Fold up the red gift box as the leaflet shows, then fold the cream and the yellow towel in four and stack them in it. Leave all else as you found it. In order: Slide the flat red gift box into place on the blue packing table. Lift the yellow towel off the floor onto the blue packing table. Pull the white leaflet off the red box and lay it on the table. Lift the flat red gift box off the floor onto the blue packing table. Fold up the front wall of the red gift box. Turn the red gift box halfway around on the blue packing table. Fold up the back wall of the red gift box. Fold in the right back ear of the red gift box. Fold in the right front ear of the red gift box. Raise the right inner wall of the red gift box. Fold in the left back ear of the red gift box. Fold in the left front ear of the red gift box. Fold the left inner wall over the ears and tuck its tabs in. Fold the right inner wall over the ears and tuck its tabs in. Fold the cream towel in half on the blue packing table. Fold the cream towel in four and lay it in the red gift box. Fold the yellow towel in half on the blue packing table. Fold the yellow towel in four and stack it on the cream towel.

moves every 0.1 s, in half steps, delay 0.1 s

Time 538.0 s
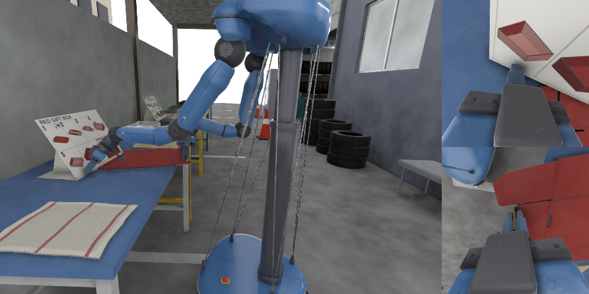C516 R450609573495600498407495464008e531564577 L345605504437577487480500598000e458549490

hold
hold
hold
hold
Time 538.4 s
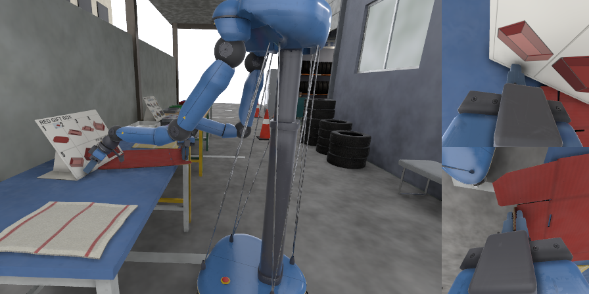C516 R450609573495600498407495464008e531564577 L345605504437577487480500598000e458549490

hold
hold
hold
hold
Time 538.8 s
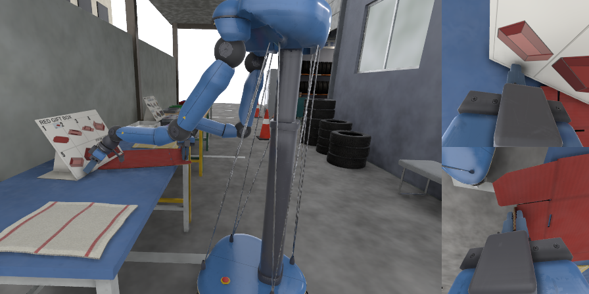C516 R450609573495600498407495464008e531564577 L345605504437577487480500598000e458549490

hold
hold
hold
hold
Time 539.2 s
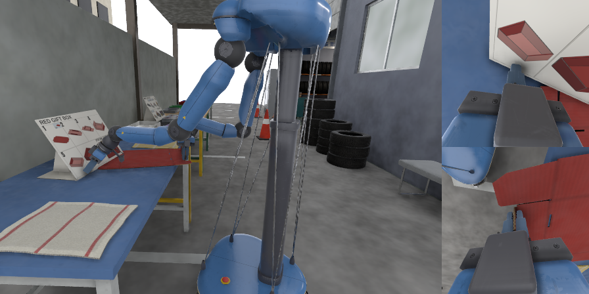C516 R450609573495600498407495464008e531564577 L345605504437577487480500598000e458549490

hold
hold
hold
hold
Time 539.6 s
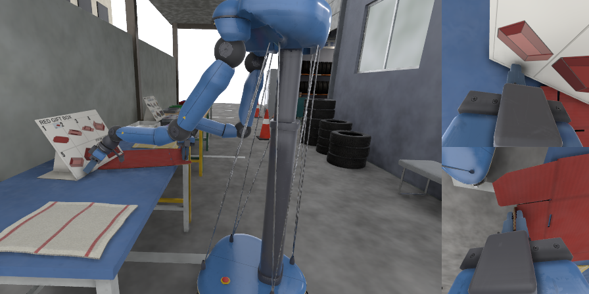C516 R450609573495600498407495464008e531564577 L345605504437577487480500598000e458549490

hold
hold
hold
hold
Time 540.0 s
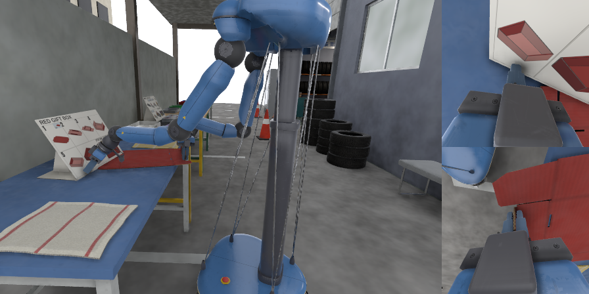C516 R450609573495600498407495464008e531564577 L345605504437577487480500598000e458549490

hold
hold
hold
hold
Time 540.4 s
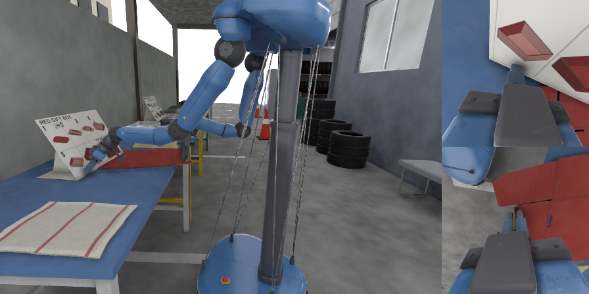C516 R450609573495600498407495464008e531564577 L345605504437577487480500598000e458549490

hold
hold
hold
hold
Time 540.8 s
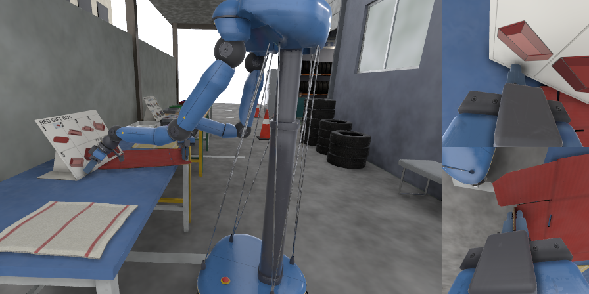C516 R450609573495600498407495464008e531564577 L345605504437577487480500598000e458549490

hold
hold
hold
hold
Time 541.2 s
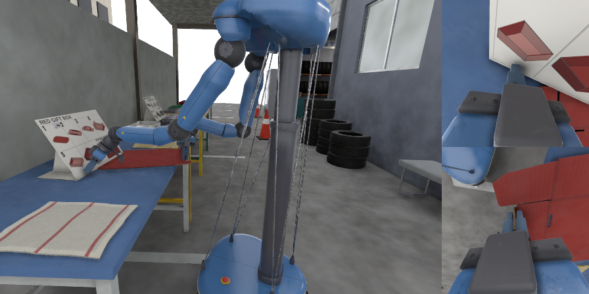C516 R450609573495600498407495464008e531564577 L345605504437577487480500598000e458549490

hold
hold
hold
hold
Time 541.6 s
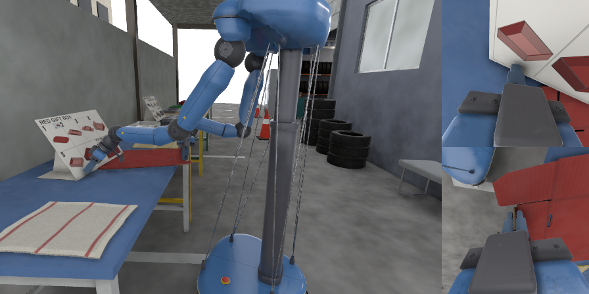C516 R450609573495600498407495464008e531564577 L345605504437577487480500598000e458549490

hold
hold
hold
hold
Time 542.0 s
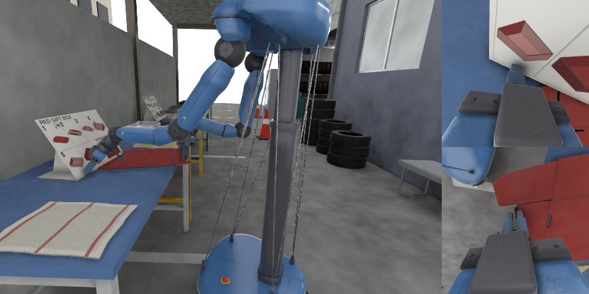C516 R450609573495600498407495464008e531564577 L345605504437577487480500598000e458549490

hold
hold
hold
hold
hold
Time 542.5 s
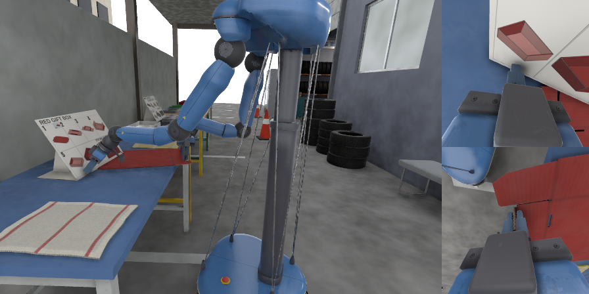C516 R450609573495600498407495464008e531564577 L345605504437577487480500598000e458549490

hold
hold
hold
hold
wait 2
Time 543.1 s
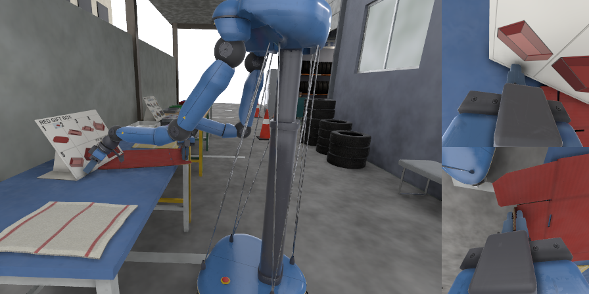C516 R450609573495600498407495464007e531564577 L345605504437577487480500598000e458549490

hold
hold
hold
hold
hold
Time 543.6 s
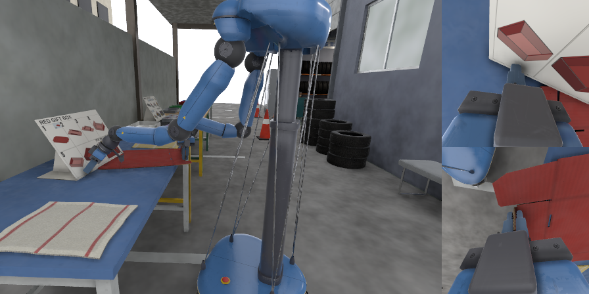C516 R450609573495600498407495464007e531564577 L345605504437577487480500598000e458549490

hold
hold
hold
hold
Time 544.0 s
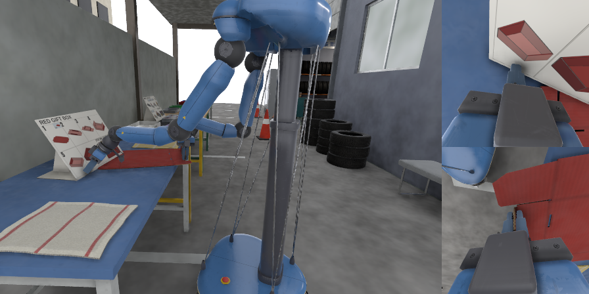C516 R450609573495600498407495464007e531564577 L345605504437577487480500598000e458549490

hold
hold
hold
hold
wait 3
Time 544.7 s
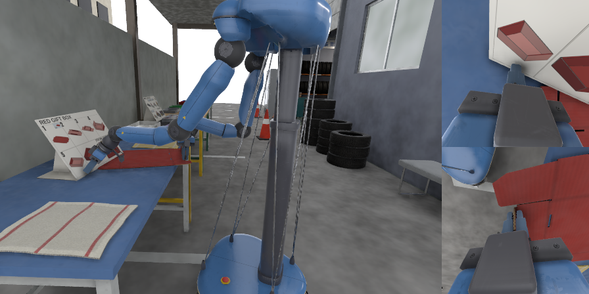C516 R450609573495600498407495464007e531564577 L345605504437577487480500598000e458549490

hold
hold
hold
hold
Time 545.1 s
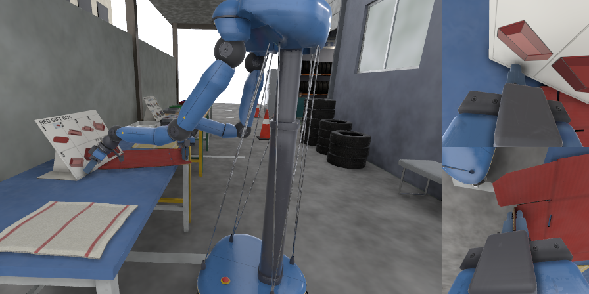C516 R450609573495600498407495464007e531564577 L345605504437577487480500598000e458549490

hold
hold
hold
hold
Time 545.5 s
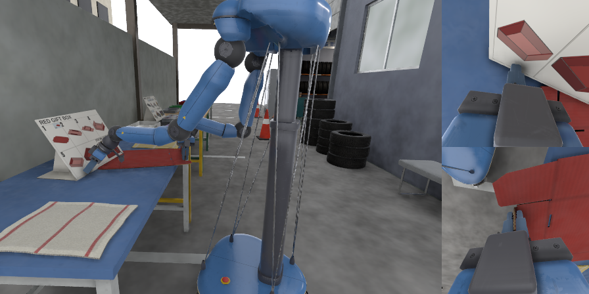C516 R450609573495600498407495464007e531564577 L345605504437577487480500598000e458549490

hold
hold
hold
hold
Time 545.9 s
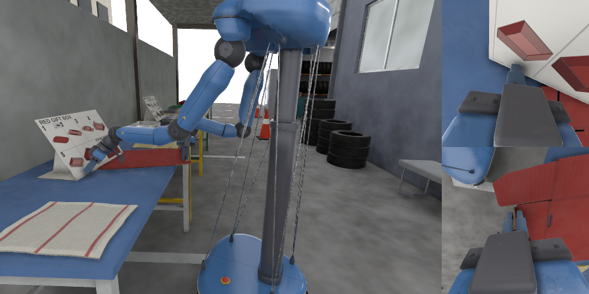C516 R450609573495600498407495464007e531564577 L345605504437577487480500598000e458549490

hold
hold
hold
hold
hold
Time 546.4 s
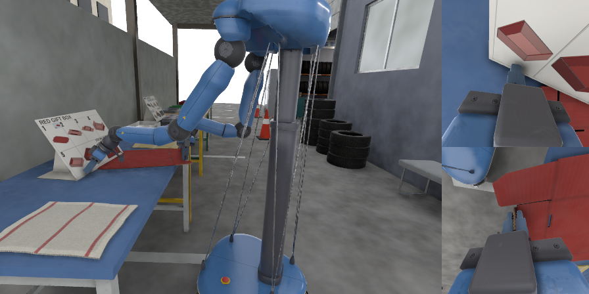C516 R450609573495600498407495464007e531564577 L345605504437577487480500598000e458549490

hold
hold
hold
hold
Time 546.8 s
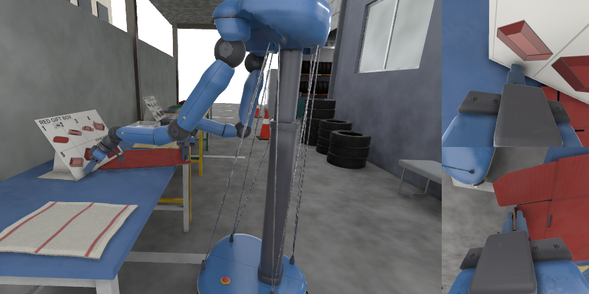C516 R450609573495600498407495464007e531564577 L345605504437577487480500598000e458549490

hold
hold
hold
hold
hold
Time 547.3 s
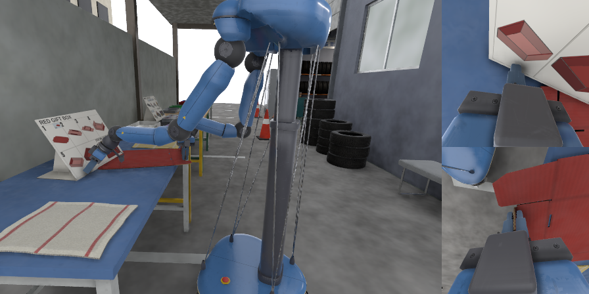C516 R450609573495600498407495464007e531564577 L345605504437577487480500598000e458549490

hold
hold
hold
hold
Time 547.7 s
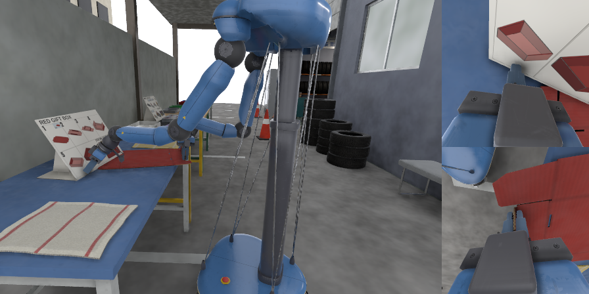C516 R450609573495600498407495464007e531564577 L345605504437577487480500598000e458549490

hold
hold
hold
hold
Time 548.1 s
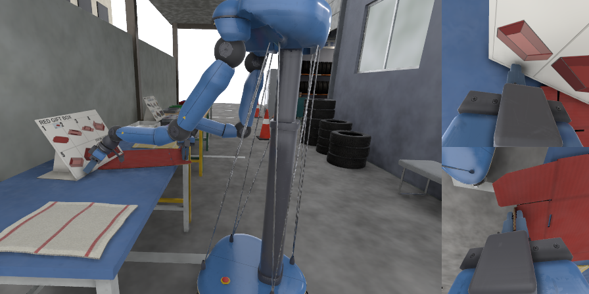C516 R450609573495600498407495464007e531564577 L345605504437577487480500598000e458549490

hold
hold
hold
hold
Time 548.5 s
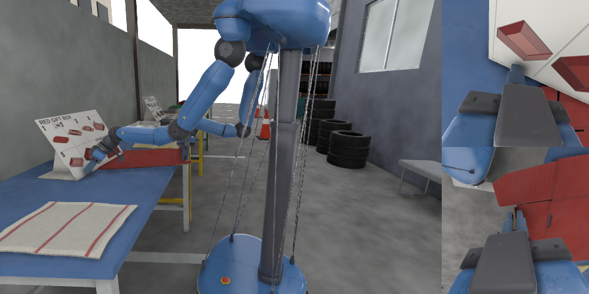C516 R450609573495600498407495464007e531564577 L345605504437577487480500598000e458549490

hold
hold
hold
hold
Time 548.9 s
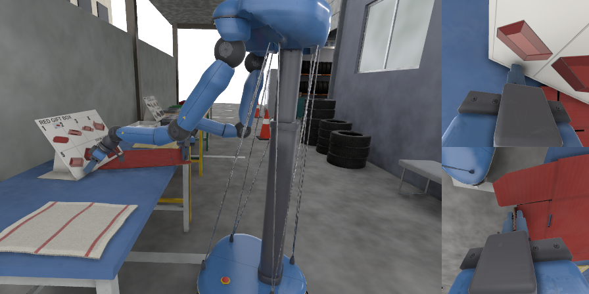C516 R450609573495600498407495464007e531564577 L345605504437577487480500598000e458549490

hold
hold
hold
hold
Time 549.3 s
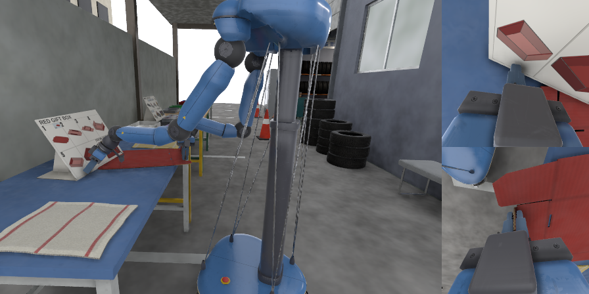C516 R450609573495600498407495464007e531564577 L345605504437577487480500598000e458549490

hold
hold
hold
hold
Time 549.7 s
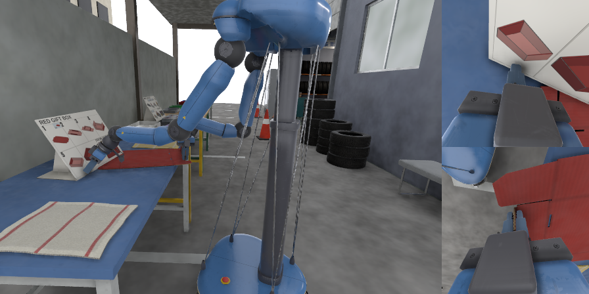C516 R450609573495600498407495464007e531564577 L345605504437577487480500598000e458549490

hold
hold
hold
hold
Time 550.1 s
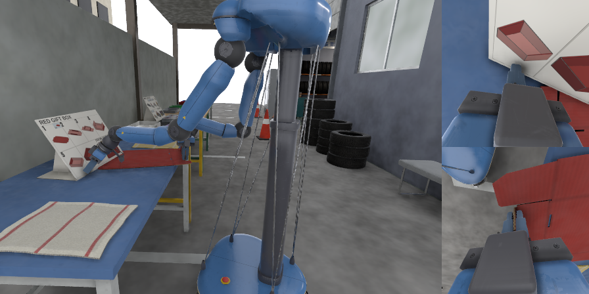C516 R450609573495600498407495464007e531564577 L345605504437577487480500598000e458549490

hold
hold
hold
hold
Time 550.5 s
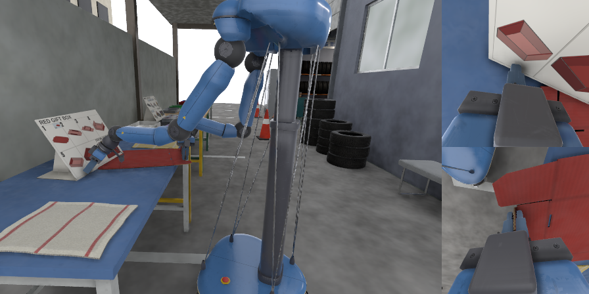C516 R450609573495600498407495464007e531564577 L345605504437577487480500598000e458549490

hold
hold
hold
hold
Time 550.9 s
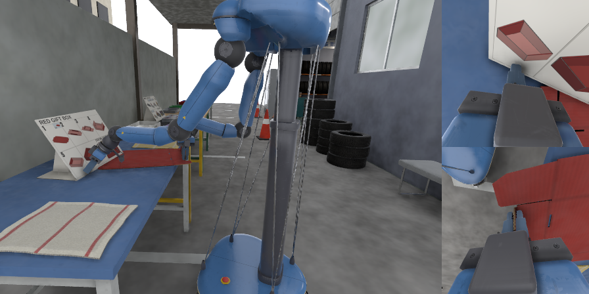C516 R450609573495600498407495464007e531564577 L345605504437577487480500598000e458549490

hold
hold
hold
hold
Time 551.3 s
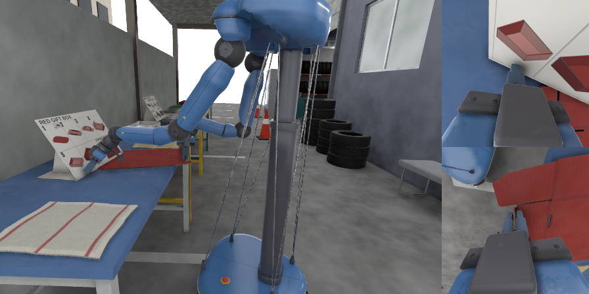C516 R450609573495600498407495464007e531564577 L345605504437577487480500598000e458549490

hold
hold
hold
hold
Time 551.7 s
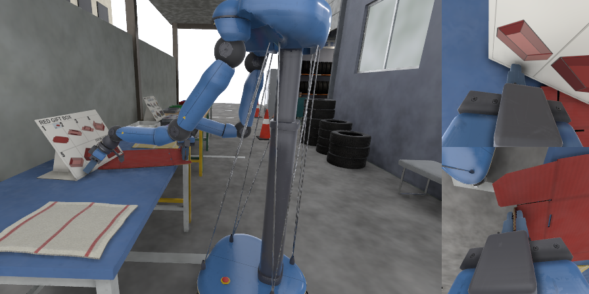C516 R450609573495600498407495464007e531564577 L345605504437577487480500598000e458549490

hold
hold
hold
hold
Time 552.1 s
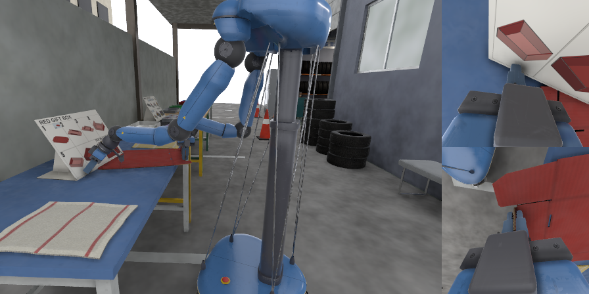C516 R450609573495600498407495464007e531564577 L345605504437577487480500598000e458549490

hold
hold
hold
hold
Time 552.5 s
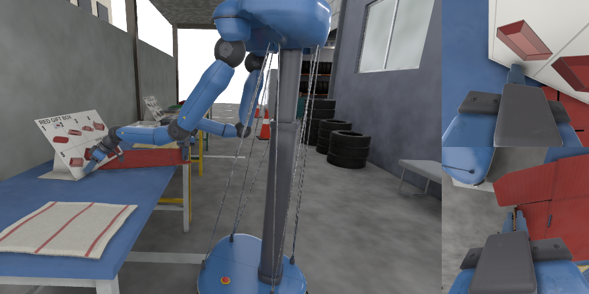C516 R450609573495600498407495464007e531564577 L345605504437577487480500598000e458549490

hold
hold
hold
hold
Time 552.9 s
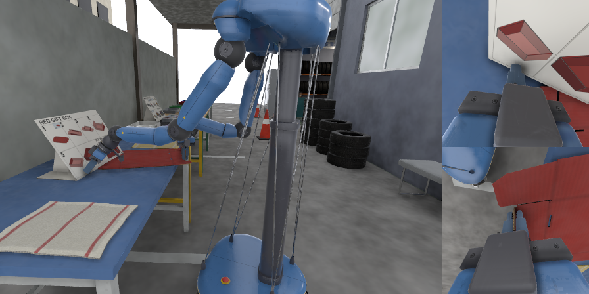C516 R450609573495600498407495464007e531564577 L345605504437577487480500598000e458549490

hold
hold
hold
hold
hold
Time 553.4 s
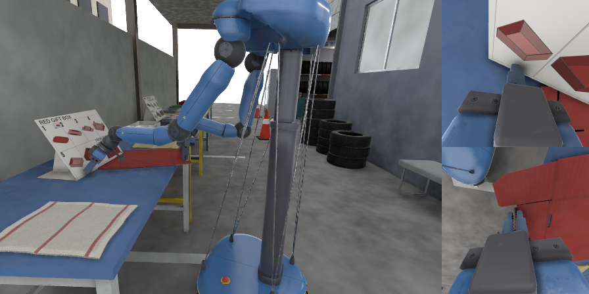C516 R450609573495600498407495464007e531564577 L345605504437577487480500598000e458549490

hold
hold
hold
hold
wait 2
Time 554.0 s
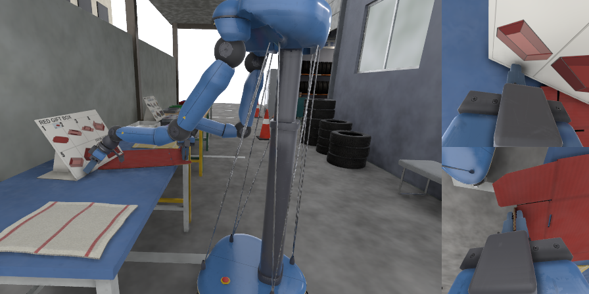C516 R450609573495600498407495464007e531564577 L345605504437577487480500598000e458549490

hold
hold
hold
hold
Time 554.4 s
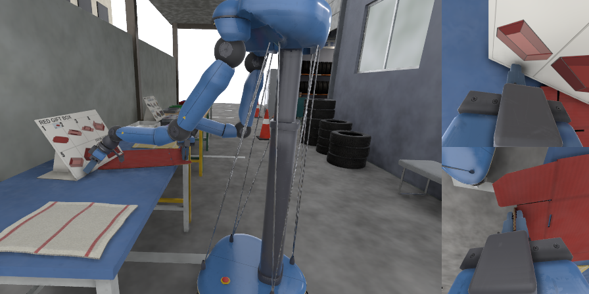C516 R450609573495600498407495464007e531564577 L345605504437577487480500598000e458549490

hold
hold
hold
hold
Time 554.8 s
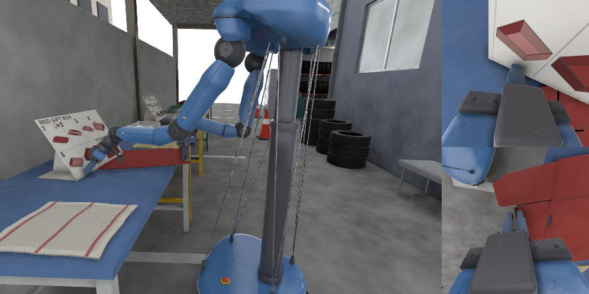C516 R450609573495600498407495464007e531564577 L345605504437577487480500598000e458549490

hold
hold
hold
hold
